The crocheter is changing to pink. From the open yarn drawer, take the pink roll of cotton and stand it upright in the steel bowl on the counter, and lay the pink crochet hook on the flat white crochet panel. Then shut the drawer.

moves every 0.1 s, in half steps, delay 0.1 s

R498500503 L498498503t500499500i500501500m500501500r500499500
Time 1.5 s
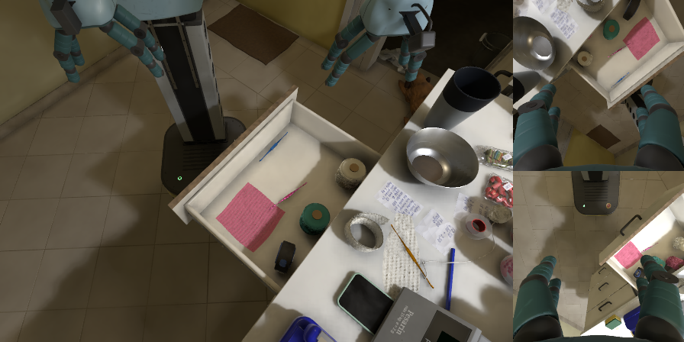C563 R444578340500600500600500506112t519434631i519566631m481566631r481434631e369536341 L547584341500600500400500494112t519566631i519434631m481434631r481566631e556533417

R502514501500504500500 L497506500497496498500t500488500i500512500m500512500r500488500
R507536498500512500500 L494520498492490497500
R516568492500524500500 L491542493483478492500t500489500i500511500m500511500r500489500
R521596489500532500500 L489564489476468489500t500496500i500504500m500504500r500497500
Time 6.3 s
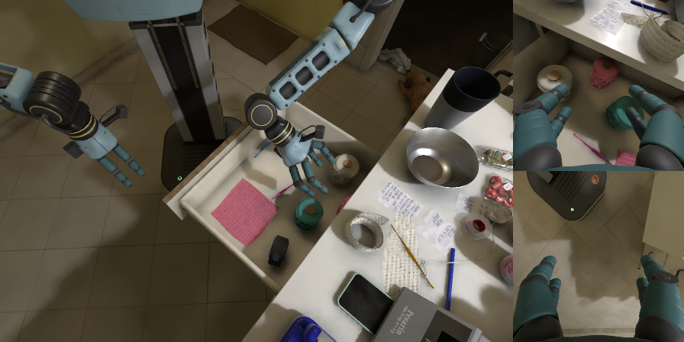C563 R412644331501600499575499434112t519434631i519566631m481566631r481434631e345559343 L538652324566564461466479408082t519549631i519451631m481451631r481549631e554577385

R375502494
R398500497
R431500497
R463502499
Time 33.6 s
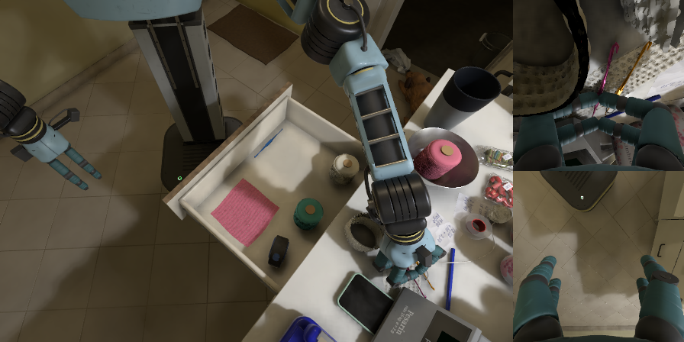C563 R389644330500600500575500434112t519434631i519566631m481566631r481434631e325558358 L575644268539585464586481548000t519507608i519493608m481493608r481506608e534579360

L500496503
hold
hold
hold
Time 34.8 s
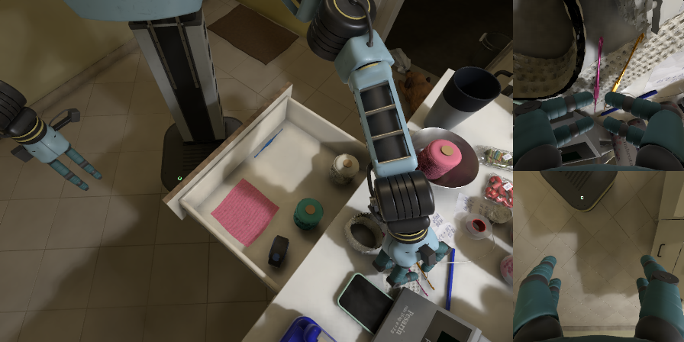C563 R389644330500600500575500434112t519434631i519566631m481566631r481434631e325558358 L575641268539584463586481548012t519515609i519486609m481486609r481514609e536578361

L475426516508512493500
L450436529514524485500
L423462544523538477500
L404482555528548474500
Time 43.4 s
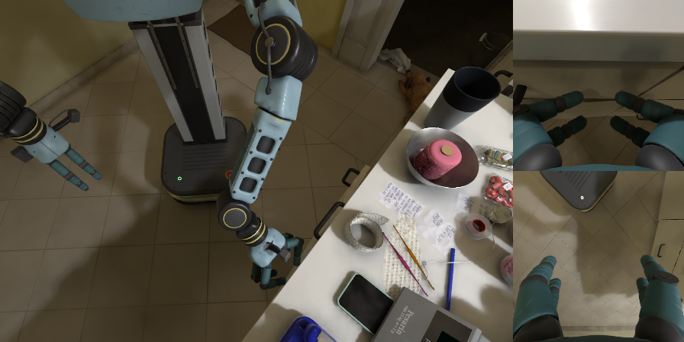C563 R389644329500600500575500434112t519434631i519566631m481566631r481434631e325558358 L516670271553570453434500425037t519527611i519473611m481476610r481524610e513582350

L424440572t500499499i500500499
L434446563
L450458548
L471476528
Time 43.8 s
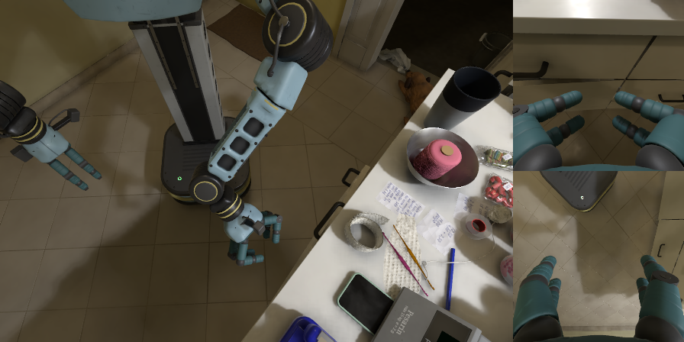C563 R389644330500600500575500434112t519434631i519566631m481566631r481434631e325558358 L503661283553570452434499425036t519526610i519474611m481474611r481526611e518574350

hold
hold
hold
hold
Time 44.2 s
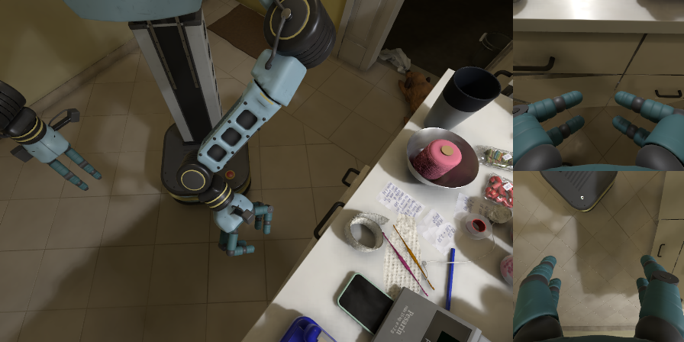C563 R389644330500600500575500434112t519434631i519566631m481566631r481434631e325558358 L500658286553570453434500425036t519526610i519474610m481474611r481526611e518572349

hold
hold
hold
hold
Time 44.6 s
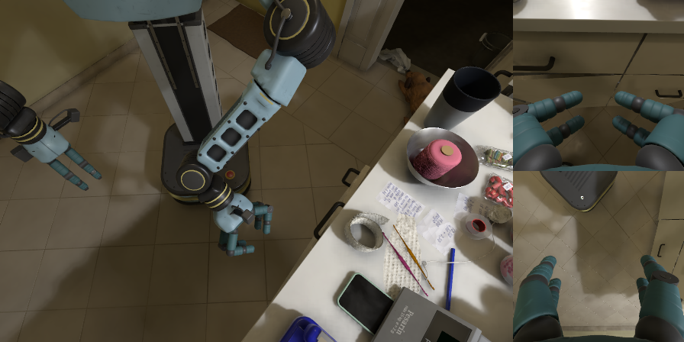C563 R389644330500600500575500434112t519434631i519566631m481566631r481434631e325558358 L500658286553570453434500425036t519526610i519474610m481474611r481526611e518572349

hold
hold
hold
hold
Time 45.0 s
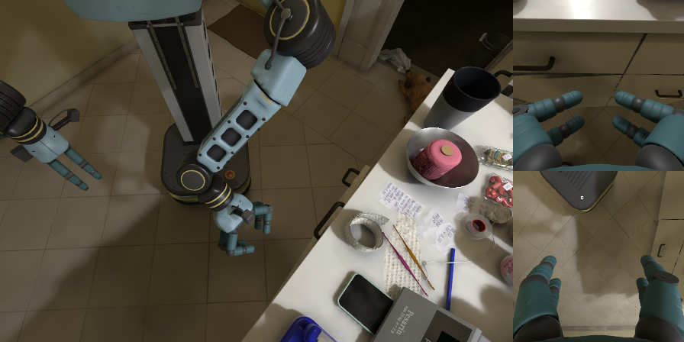C563 R389644330500600500575500434112t519434631i519566631m481566631r481434631e325558358 L500658286553570453434500425036t518526610i519474610m481474611r481526611e518572349

done
